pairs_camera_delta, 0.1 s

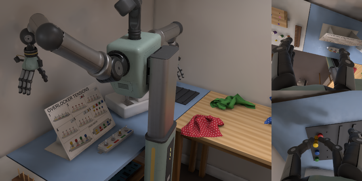R 286 -123 2478, -2 90 43, 78 28 -55, 9, tips 0 -15 145, 23 88 139, 0 11 147, -23 89 140. L -474 -27 1475, -2 90 43, 40 -39 83, 126, tips 0 76 145, 23 -74 147, 0 -74 147, -23 -74 147. Base. Camera 1047, 2 -90 -43

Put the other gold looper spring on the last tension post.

R: position x=-1 y=+0 z=+0 grip=-9 thumb thumb_x=+0 thumb_y=+3 thumb_z=-1 index index_x=+0 index_y=+0 index_z=+0 middle middle_x=+0 middle_y=-6 middle_z=-2 ring ring_x=+0 ring_y=+0 ring_z=+0 | L: position x=-1 y=+0 z=+0 | base forward=-4 left=+1 turn_left=+0.0
